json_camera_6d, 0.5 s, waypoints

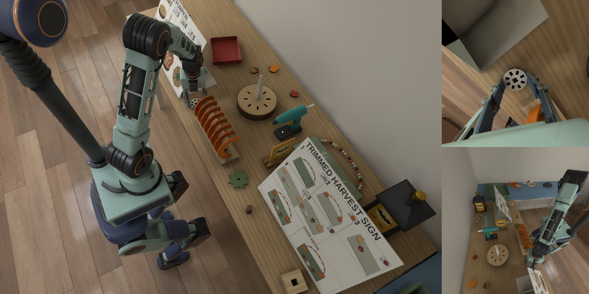R -108 -197 1299, 0 49 87, 100 -6 3, 57. Base. Camera 1061, 0 -49 -87
{"arm": {"position": [-0.108, -0.197, 1.299], "rotation": [-0.070, -0.870, 0.488, 0.998, -0.062, 0.032], "gripper": 0.057}, "base": [0.000, 0.000, 0.000]}

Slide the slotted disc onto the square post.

{"arm": {"position": [-0.090, -0.236, 1.228], "rotation": [-0.103, -0.869, 0.484, 0.995, -0.092, 0.046], "gripper": 0.048}, "base": [0.000, 0.000, 0.000]}
